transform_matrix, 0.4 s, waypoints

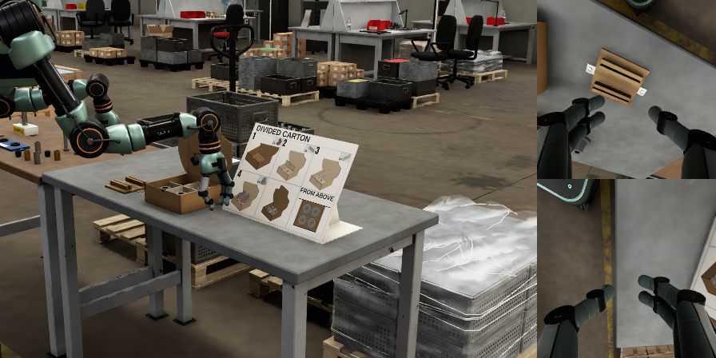R 562 -252 931, 12 -6 -99, 85 52 7, 29, tips 0 -24 145, 12 23 147, -12 23 147. L 359 341 960, 21 14 -97, -74 67 -7, 55, tips 0 37 145, 12 -35 147, -12 -35 146. Base. Camera 55 -2089 1548, 32 90 -28, 94 -33 1
right matrix: -0.509 0.853 0.116 0.562 0.854 0.517 -0.056 -0.252 -0.108 0.070 -0.992 0.931; gripper: 0.029; thumb: 0.000 -0.024 0.145; index: 0.012 0.023 0.147; middle: -0.012 0.023 0.147
left matrix: -0.643 -0.736 0.213 0.359 -0.725 0.674 0.138 0.341 -0.246 -0.066 -0.967 0.960; gripper: 0.055; thumb: 0.000 0.037 0.145; index: 0.012 -0.035 0.147; middle: -0.012 -0.035 0.146
base: 0.000 0.000 0.000

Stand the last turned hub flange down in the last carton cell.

right matrix: -0.509 0.853 0.116 0.561 0.854 0.517 -0.057 -0.252 -0.109 0.070 -0.992 0.931; gripper: 0.030; thumb: 0.000 -0.025 0.146
left matrix: -0.643 -0.735 0.215 0.358 -0.725 0.675 0.139 0.341 -0.247 -0.066 -0.967 0.961; gripper: 0.056; index: 0.012 -0.036 0.147; middle: -0.012 -0.036 0.146
base: 0.013 0.024 -0.201
